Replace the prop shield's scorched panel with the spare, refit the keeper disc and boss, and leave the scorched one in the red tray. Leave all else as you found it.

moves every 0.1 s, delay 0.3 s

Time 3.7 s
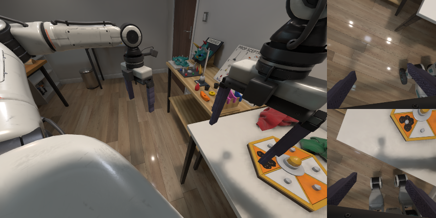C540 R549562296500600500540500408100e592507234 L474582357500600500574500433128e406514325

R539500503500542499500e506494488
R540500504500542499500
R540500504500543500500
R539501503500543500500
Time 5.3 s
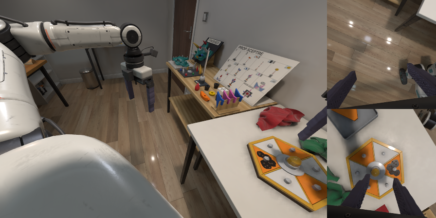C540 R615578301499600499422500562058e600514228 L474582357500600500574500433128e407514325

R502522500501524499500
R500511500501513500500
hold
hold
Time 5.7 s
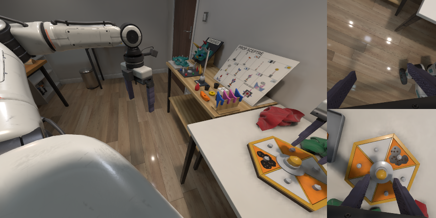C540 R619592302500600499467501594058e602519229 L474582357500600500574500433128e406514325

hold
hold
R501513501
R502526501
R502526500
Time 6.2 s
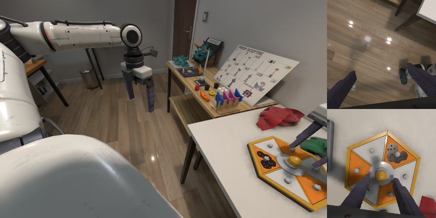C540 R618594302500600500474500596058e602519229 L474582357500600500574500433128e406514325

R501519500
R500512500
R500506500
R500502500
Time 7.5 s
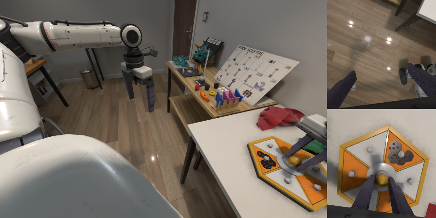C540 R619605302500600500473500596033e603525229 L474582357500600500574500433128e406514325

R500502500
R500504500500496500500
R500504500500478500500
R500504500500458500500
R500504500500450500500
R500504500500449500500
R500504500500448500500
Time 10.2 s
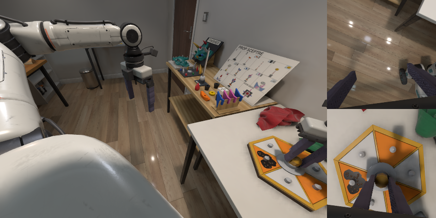C540 R619605302500600500587500450033e605531229 L474581357500600500574500433128e407514325

hold
hold
hold
R500500500
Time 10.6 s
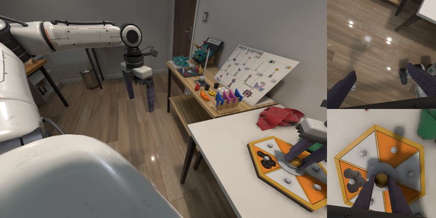C540 R619605302500600500587500451033e605531228 L474582357500600500574500433128e407514325

hold
hold
hold
R500500500500500500512
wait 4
R501500500500505500500
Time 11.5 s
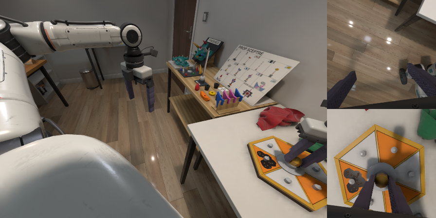C540 R619605301500600500587500451045e605531228 L474582357500600500574500433128e406514325

R501500501500513500500
R500500501500527500500
R500500500500543500500
R500500500500551500500
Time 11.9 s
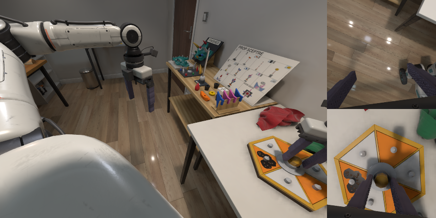C540 R619605302500600500584500446045e605531228 L474582357500600500574500433128e406514325

R500500500500553500500
R500500500500553500500
R500500500500553500500
R500500501500554500500
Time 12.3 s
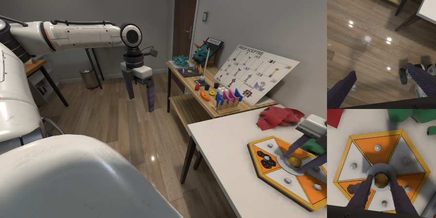C540 R619605302500600500543500410045e604531229 L474582357500600500574500433128e406514325

R500500501500554500500e498494501
R500500500500553500500
R500500500500553499500
R500500500500554499500
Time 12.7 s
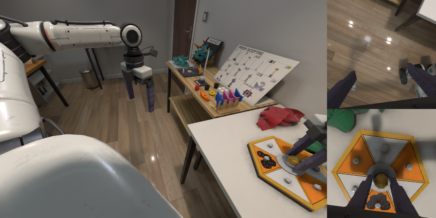C540 R619605302500600500463500407045e604530229 L474582357500600500574500433128e406514325

R500500500500554500500
R500500500500553500500
R500500500500553500500
R500500500500554500500
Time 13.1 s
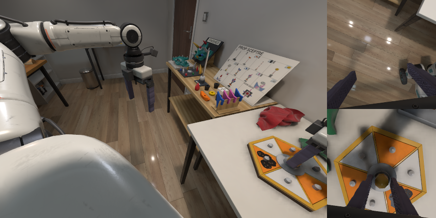C540 R619605302500600500403500474045e604528229 L474581357500600500574500433128e407514325

R500500500500554500500
R500500500500553500500e498493499
R500500500500553499500
R500500500500554499500
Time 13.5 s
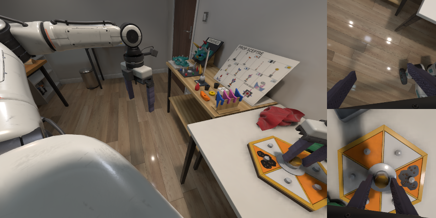C540 R619605302500600500410500544045e603527230 L474581357500600500574500433128e407514325

R500500500500554500500
R500500500500553500500
R500500500500553500500
R500500500500554500500
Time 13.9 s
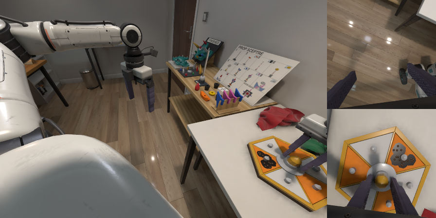C540 R619605302500600500471500596045e603525230 L474582357500600500574500433128e407514325

R500500500500554500500
R500500500500553500500
R500500500500553500500e496492502
R500500500500539500500
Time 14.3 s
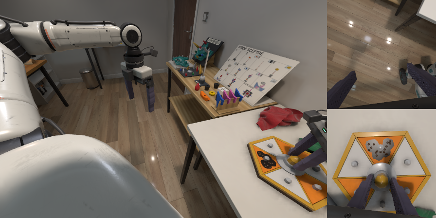C540 R619605302500600500551500586045e602523230 L474582357500600500574500433128e406514325

R500500500500517500500
R500500500500504500500
R500500500500500500460
R500500500500500500460
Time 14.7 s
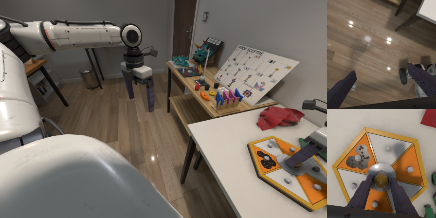C540 R619605302500600500595500530045e601521231 L474582357500600500574500433128e407514325

R500500500500500500460
hold
R500500500500499500461
hold
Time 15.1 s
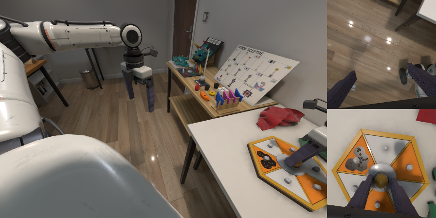C540 R619605302500600500597500526039e601520231 L474582357500600500574500433128e406514325

hold
R500500500500487500500
R500500500500466500500
R500500500500453500500
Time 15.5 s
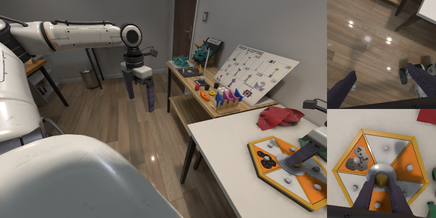C540 R619605302500600500596500527033e601521231 L474582357500600500574500433128e406514325

R500500500500449500500
R500500500500449500500
R500500500500449500500
R500500500500449500500
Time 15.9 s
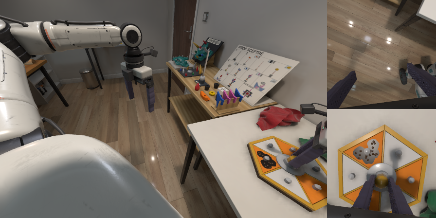C540 R619605302500600500561500579033e602523230 L474582357500600500574500433128e406514325

R500500500500449500500
R500500500500449500500
R500500500500449500500
R500500500500449500500
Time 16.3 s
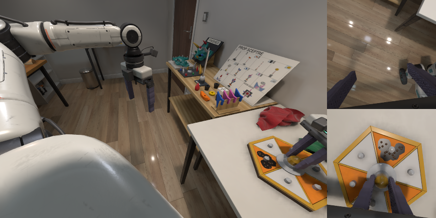C540 R619605302500600500498500600033e602524230 L474582357500600500574500433128e406514325

R500500500500448500500
R500500500500448500500
R500500500500449500500e500500500
R500500500500449500500
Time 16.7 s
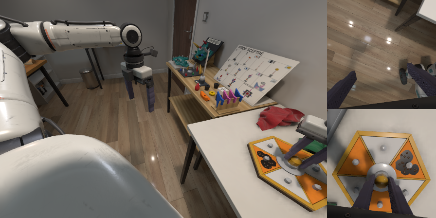C540 R619605302500600500428500569033e603526229 L474582357500600500574500433128e406514325

R500500500500449500500
R500500500500449500500
R500500500500449500500
R500500500500449500500
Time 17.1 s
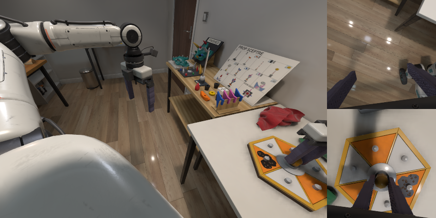C540 R619605302500600500401500488033e604527229 L474581357500600500574500433128e406514325

R500501500500449500500
R500501500500449500500
R500501500500449500500
R500501500500449500500
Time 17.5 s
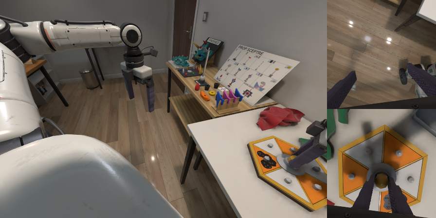C540 R619605302500600500439500421033e604529229 L474581357500600500574500433128e407514325

R500501500500449500500
R500501500500449500500e500500501
R500501500500449500500
R500501500500448500500
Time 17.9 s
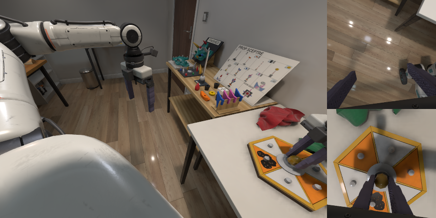C540 R619605302500600500502500400033e605530228 L474581357500600500574500433128e407514325

R500501500500449500500
R500501500500463500500
R500501500500483500500
hold
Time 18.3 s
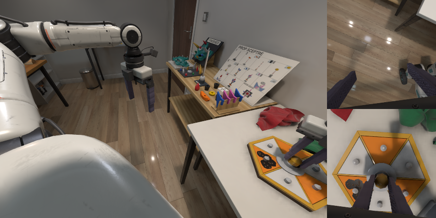C540 R619605302500600500573500431033e605531228 L474582357500600500574500433128e407514325

hold
R500501500500500500512
hold
hold
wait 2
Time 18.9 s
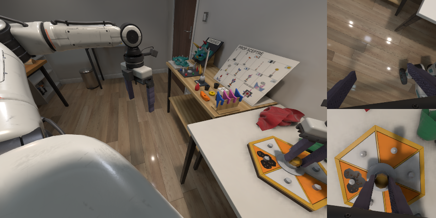C540 R619605302500600500587500451033e605532228 L474582357500600500574500433128e407514325

hold
R500500500500506500500
R500500500500524500500
R500500500500542500500
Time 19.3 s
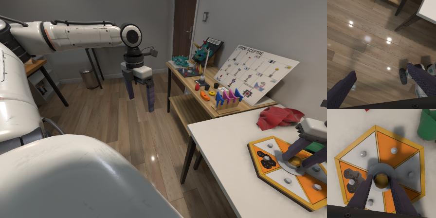C540 R619605302500600500587500451045e605532228 L474582357500600500574500433128e406514325

R500499500500550500500
R500499500500551500500
R500500500500551500500e499495500
R500500500500551500500
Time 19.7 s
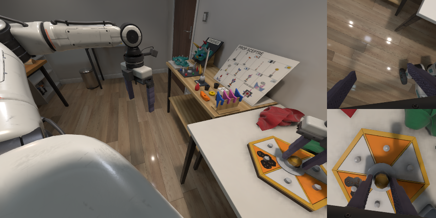C540 R619605302500600500565500424045e605531228 L474582357500600500574500433128e406514325

R500500500500551500500
R500500500500551500500
R500500500500551500500
R500500500500551500500
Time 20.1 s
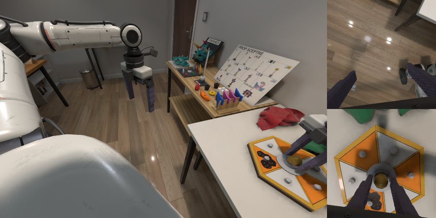C540 R619605302500600500483500402045e604530228 L474582357500600500574500433128e407514325

R500500500500551500500
R500500500500551500500e498493501
R500500500500551500500
R500499501500551500500
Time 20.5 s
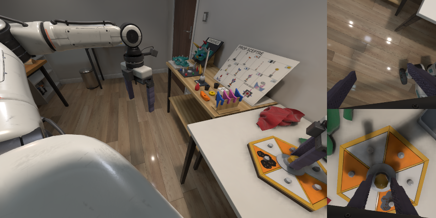C540 R619605302500600500418500443045e604529229 L474581357500600500574500433128e406514325

R500500500500551500500
R500500500500551500500
R500500500500551500500
R501500500500551499500
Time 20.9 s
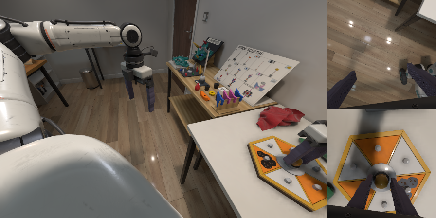C540 R619605302500600500400500508045e603527229 L474581357500600500574500433128e407514325

R500500500500551499500
R500500500500551500500
R500500500500551500500
R500500500500551500500
